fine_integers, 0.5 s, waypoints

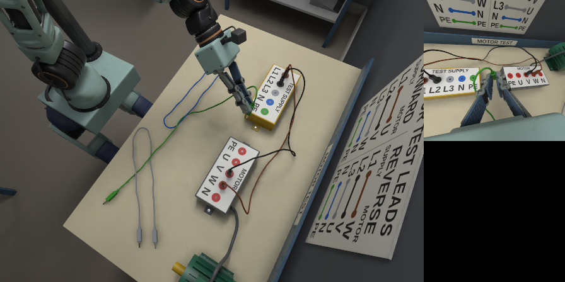R 534 156 152, 68 -23 -69, 5 -93 36, 11. Base. Camera 631 -142 700, -21 28 -94, 86 50 -5
53362,15645,15198,26089,2632,10208,1077,0,0,0

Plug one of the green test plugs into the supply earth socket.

55704,21169,12398,28532,-45,12679,0,26,-26,-9
